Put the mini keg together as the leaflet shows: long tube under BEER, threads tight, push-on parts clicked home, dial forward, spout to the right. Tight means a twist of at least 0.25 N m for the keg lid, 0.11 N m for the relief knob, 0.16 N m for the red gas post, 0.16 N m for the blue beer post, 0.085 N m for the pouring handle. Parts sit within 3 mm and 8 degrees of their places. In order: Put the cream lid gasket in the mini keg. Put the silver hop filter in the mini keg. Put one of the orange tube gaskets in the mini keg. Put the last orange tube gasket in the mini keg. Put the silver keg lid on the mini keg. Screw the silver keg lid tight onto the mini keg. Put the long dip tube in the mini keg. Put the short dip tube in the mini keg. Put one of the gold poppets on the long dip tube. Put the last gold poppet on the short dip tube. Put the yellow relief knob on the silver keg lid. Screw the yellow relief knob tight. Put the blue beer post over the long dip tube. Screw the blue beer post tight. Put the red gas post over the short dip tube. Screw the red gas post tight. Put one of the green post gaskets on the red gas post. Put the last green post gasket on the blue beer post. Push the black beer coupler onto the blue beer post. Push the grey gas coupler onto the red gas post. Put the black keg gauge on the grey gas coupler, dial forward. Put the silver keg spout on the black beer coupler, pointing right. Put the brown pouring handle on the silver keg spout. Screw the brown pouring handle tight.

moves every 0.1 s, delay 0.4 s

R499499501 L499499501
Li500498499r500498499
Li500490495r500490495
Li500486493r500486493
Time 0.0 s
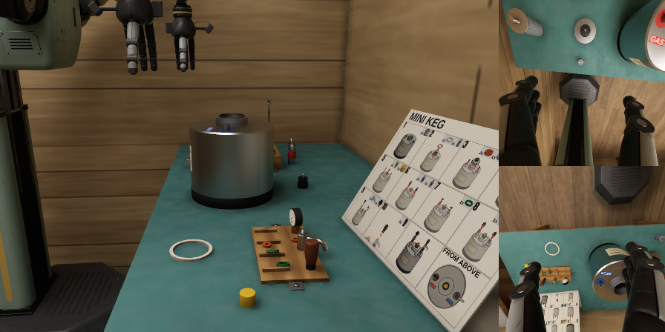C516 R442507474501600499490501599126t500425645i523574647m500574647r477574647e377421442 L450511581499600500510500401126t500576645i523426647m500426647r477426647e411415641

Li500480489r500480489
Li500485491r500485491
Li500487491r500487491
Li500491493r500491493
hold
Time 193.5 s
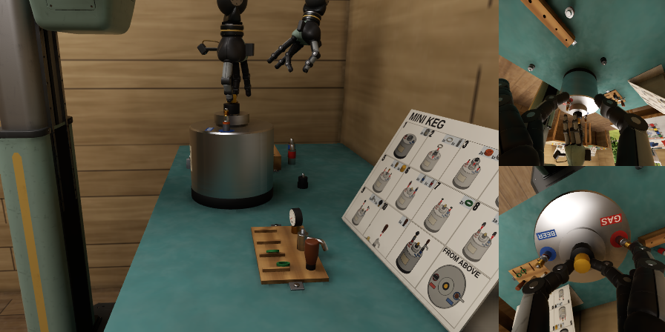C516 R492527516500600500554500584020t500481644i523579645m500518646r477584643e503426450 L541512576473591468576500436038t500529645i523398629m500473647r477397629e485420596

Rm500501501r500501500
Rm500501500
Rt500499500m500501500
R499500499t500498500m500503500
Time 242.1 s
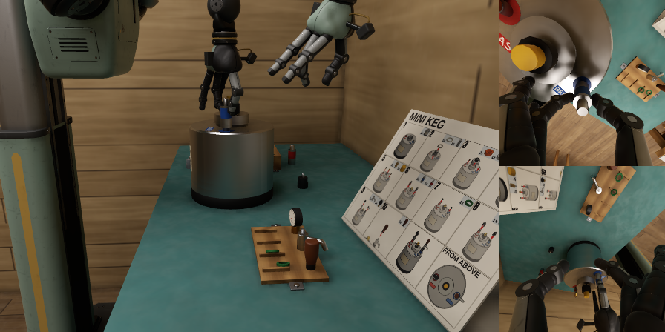C516 R537512453482595525419500442039t500471645i523602629m500527647r477600631e482428401 L488533495500600500560500420024t500522645i523422645m500480647r477422645e478415556

L499500501500497500500t500501500i500489494m500499500r500489494
L499500501500479500500i500486492r500485491
L499499501499460500500i500486492m500499501r500484491
L499499501499452500500i500488492r500485490e508509506
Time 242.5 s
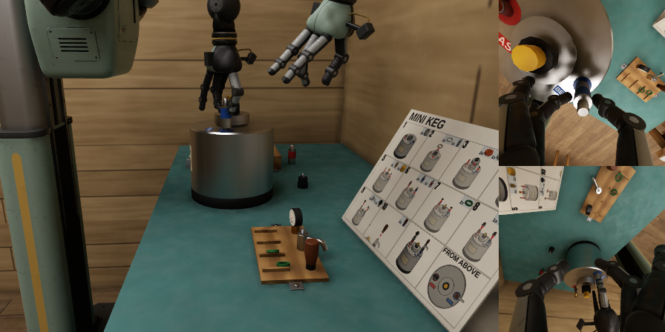C516 R537512453482595525419500442039t500471645i523602629m500527647r477600631e482428401 L488533495500600500561500420032t500526644i523422645m500476646r477422645e478415556

L498499501500452501500i500490493r500489492
L499499500500451500500i500492494
L499499500500451500500i500494495r500496497e507511505
L499499500499451500500i500496497
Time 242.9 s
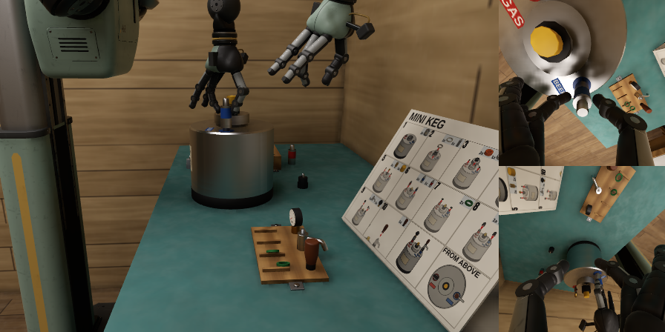C516 R537512453482595525419500442039t500471645i523602629m500527647r477600631e482428401 L488533495500600500595500468033t500526644i523406636m500475647r477403634e481418558

L499499500500451500500
L499499501500451501500r500498498e506510503
L499499501500450500500
L499499501500450500500
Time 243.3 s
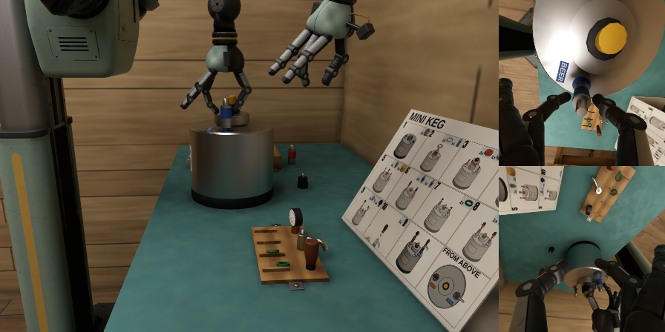C516 R537512453482595525419500442039t500471645i523602629m500527647r477600631e482428401 L488533495500600500591500541033t500526644i523398630m500475647r477399631e484423560

L499499501499451500500e505511504
L499499501499451500500
L499499501500451500500
L499500501500451500500e505510502
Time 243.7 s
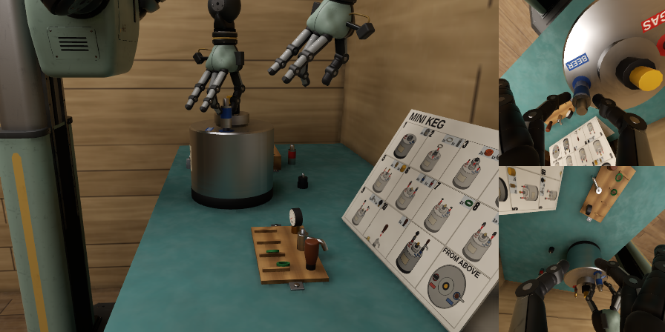C516 R537512453482595525419500442039t500471645i523602629m500527647r477600631e482428401 L488533495500600500538500593033t500526644i523398629m500475647r477399631e486428562

L499500501500450500500m500502500r500498498
L499499501500451500500t500496501m500506500
L499499501499454500500e503509503
L499499501499472500500t500496501m500506500
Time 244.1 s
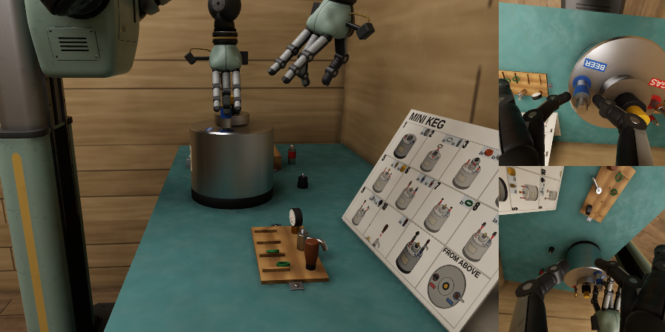C516 R537512453482595525419500442039t500471645i523602629m500527647r477600631e482428401 L488533495500600500473500596033t500526644i523398629m500475647r477399631e488432563

L499499501500490500500t500495500m500506500
Lt500498499m500502499
L498499501500504500500t500489496i500502501m500515494r500499499
L498499501500521500500t500481492i500505504m500529486r500502502
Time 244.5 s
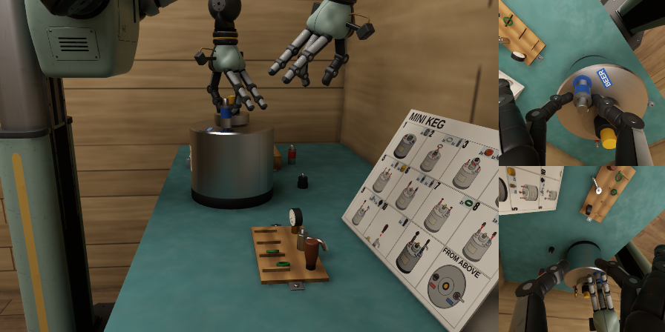C516 R537512453482595525419500442039t500471645i523602629m500527647r477600631e482428401 L488533495500600500421500562025t500523646i523398629m500480647r477400631e490435564

L499499501500540500500t500475488i500506505m500537479r500505504
L498499501500548500500t500476489i500506505r500507505e496490497
L498499501500549499500t500476489i500506505m500536480r500507505
L498499501500549499500i500507505r500507505
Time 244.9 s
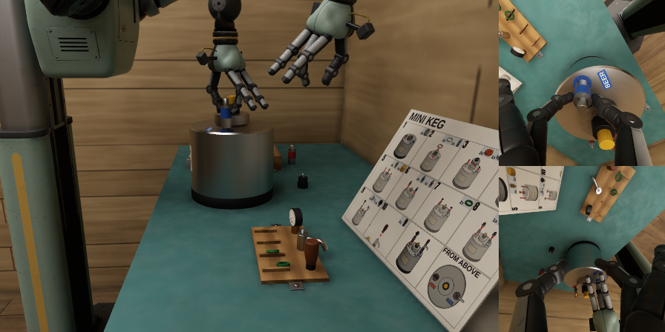C516 R537512453482595525419500442039t500471645i523602629m500527647r477600631e482428401 L488533495500600500437500577020t500520645i523401632m500482646r477401633e490435564

L498499501500549500500i500507504r500507504e495490497
L498498502501550500500i500507504r500507504
L498498502501550500500i500507504r500506503
L498499502500550500500i500507504r500506503
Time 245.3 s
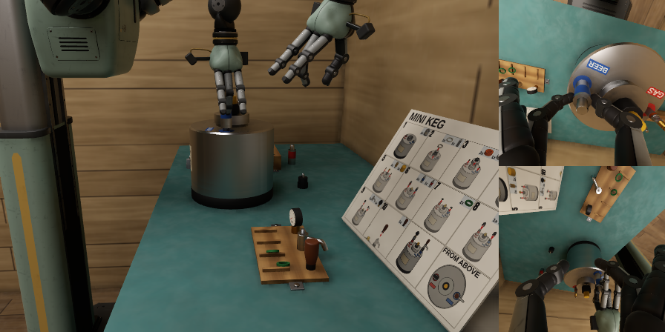C516 R537512453482595525419500442039t500471645i523602629m500527647r477600631e482428401 L488533495500600499497501600020t500520644i523407637m500482646r477408638e488431563

L498499503500550500500i500507504r500506503e494488496
L498498503500549499500
L498499503501549499500i500504502r500504502
L498499503501550499500
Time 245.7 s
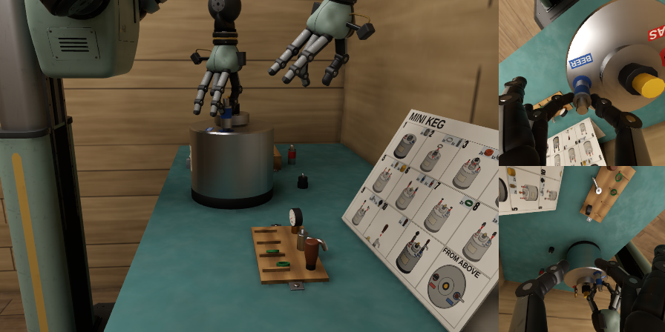C516 R537512452482595525419500442039t500471645i523602629m500527647r477600631e482428401 L488533495499600500567501574020t500520644i523416642m500482646r477416642e486427562

L499498503500549500500e492489495
L499499504500549500500
L499499504500549499500
L499498504501550499500
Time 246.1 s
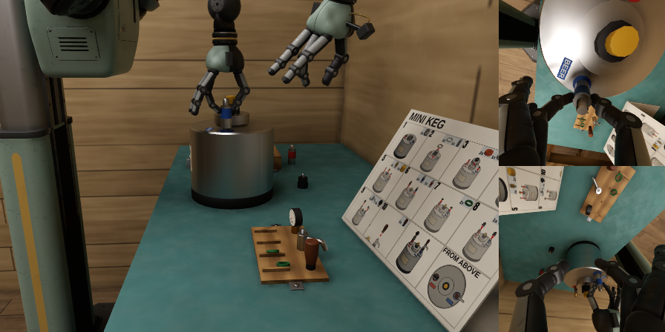C516 R537512453482595525419500442039t500471645i523602629m500527647r477600631e482428401 L488533495500600500600500508020t500520644i523421645m500482646r477421645e483422560

L500499504501546499500e492489492
L500499503500528499500
L500498503500510499500
hold
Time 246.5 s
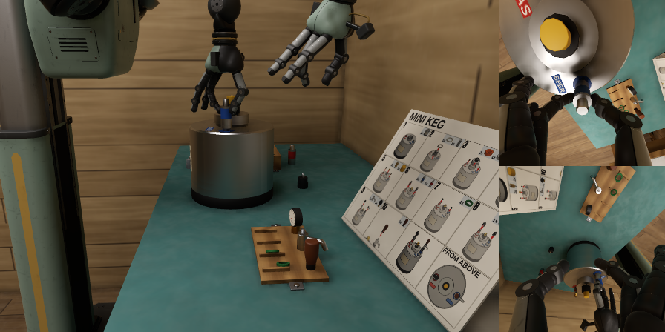C516 R537512453482595525419500442039t500471645i523602629m500527647r477600631e482428401 L488533495499600500572500431020t500520644i523421645m500483646r477422645e480417557

hold
Lt500481492i500501500m500528486
Lt500494498m500510497
Lt500501500i500499500m500500501
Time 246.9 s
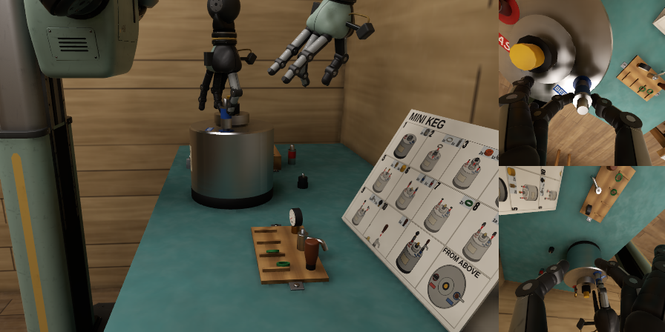C516 R537512453482595525419500442039t500471645i523602629m500527647r477600631e482428401 L488533495500600500559500419020t500520645i523422645m500483646r477422645e478415556

Li500499500m500499500
hold
Lt500500499m500499499
Lt500502499m500497499
Lt500504500i500492496m500494500r500492496
Lt500505500i500486492r500486492
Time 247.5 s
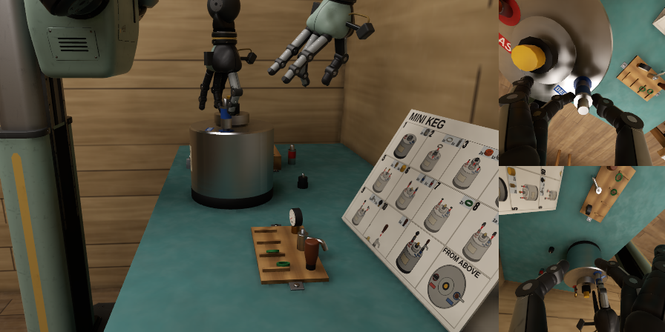C516 R537512453482595525419500442039t500471645i523602629m500527647r477600631e482428401 L488533495500600500559500419024t500523645i523421645m500481647r477422645e478415556

Lt500503500i500486492r500481488
L499500501500496500500t500501500i500488492r500487491
L499500501499479500500t500499500i500491493r500489492
L498499500499460500500r500493494
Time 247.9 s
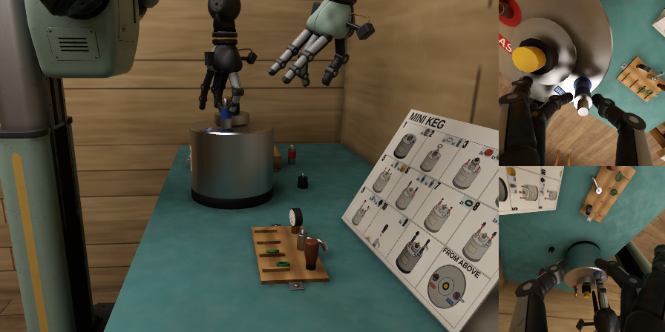C516 R537512453482595525419500442039t500471645i523602629m500527647r477600631e482428401 L488533496500600500559500420033t500527645i523412640m500476646r477413640e478415556

L498499501500452500500i500496497r500495496e507510504
L499499501500451500500i500496497
L499499500500451500500
L498500500500450501500i500496497e508511504
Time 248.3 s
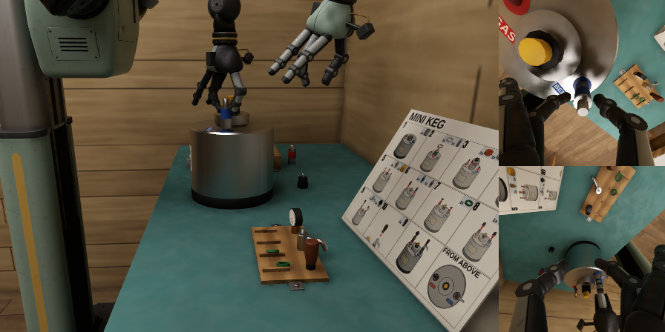C516 R537512453482595525419500442039t500471645i523602629m500527647r477600631e482428401 L488533495500600499582500442034t500527645i523403634m500475646r477400631e480417558

L499500500499450500500
L499499500500451500500
L498499501500451500500e506511503
L499499501500451500500
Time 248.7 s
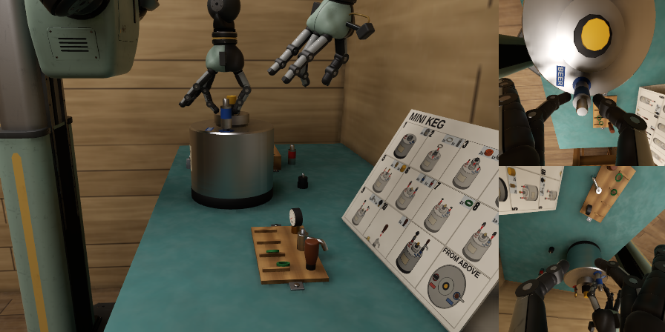C516 R537512453482595525419500442039t500471645i523602629m500527647r477600631e482428401 L488533495500600500597500524033t500526645i523399631m500475646r477398629e483422560

L499499500499451500500e506511505
L500499500499450500500
L499500501500450500500e505510502
L499500501500451501500
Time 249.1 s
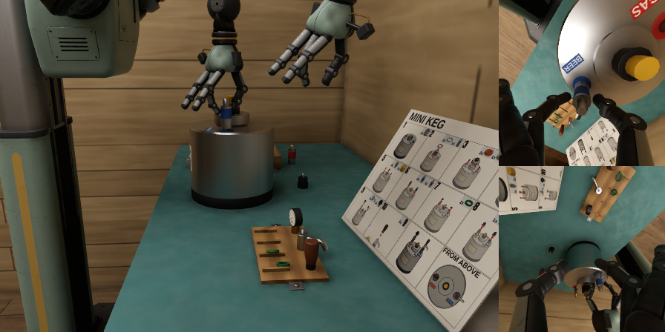C516 R537512453482595525419500442039t500471645i523602629m500527647r477600631e482428401 L488533495500600500555500584033t500526645i523398629m500475646r477398629e486427562

L499499501500451500500
L499499501500450500500t500499500m500501500e505510504
L499499501499451500500t500496500m500505500
L499499501500455500500
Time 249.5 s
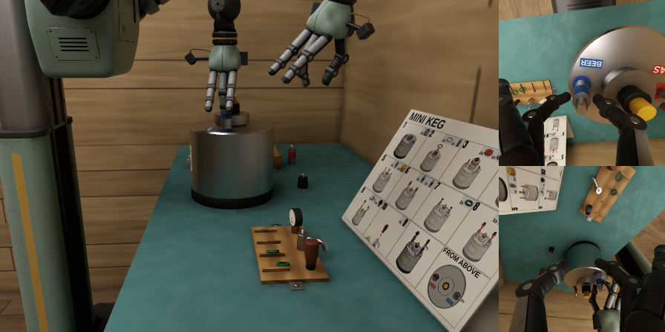C516 R537512453482595525419500442039t500471645i523602629m500527647r477600631e482428401 L488533495500600500482500598033t500526645i523398629m500475646r477398629e488431563

L499500501500472500500t500496500m500505500
L499500501500490500500t500496500m500505500
Lt500501500m500505500
L499499501500504500500t500497499i500501501m500505498e499497500
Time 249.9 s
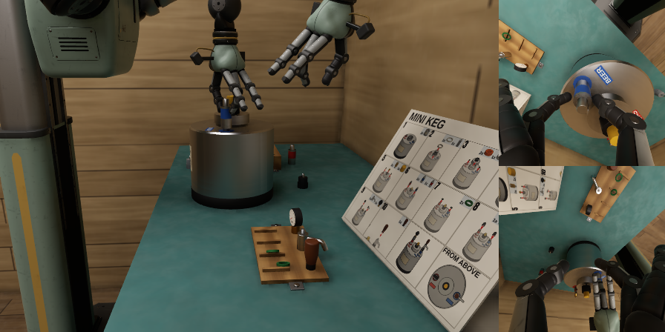C516 R537512453482595525419500442039t500471645i523602629m500527647r477600631e482428401 L488533495500600500427500568028t500524645i523397629m500479647r477398629e490436564

L499499501500522500500t500492497i500505504m500514494r500505504e497493499
L498500501500540500500t500485495i500506505m500521491r500506505
L497499500500548500500i500506505m500521491r500506505
L497499501500550499500t500486495i500506505m500521491r500506505e496489497
